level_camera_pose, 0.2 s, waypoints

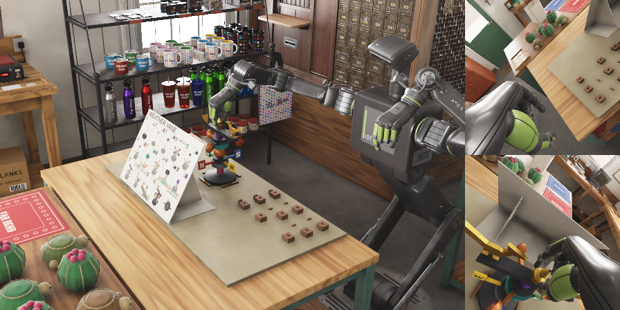R -48 761 1900, -3 100 -1, -88 -3 -47, 6, tips 4 33 125, 25 64 125, 7 44 70, -10 41 62, -21 40 56. L 456 653 1457, 0 100 1, 91 0 41, 21, tips 15 -22 124, 15 -72 126, 6 -43 74, -10 -40 66, -21 -39 59. Base. Camera 1008, 0 42 91, 100 0 0
R488690725497600499412497453006t500500500i500500500m500500500r500500500l500500500 L614663614500600501591500541021t500500500i500500500m500500500r500500500l500500500 B500500500

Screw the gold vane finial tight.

R488690725497600499412497453000t513510496i494489496m500500499 L614663614499600501591500541021
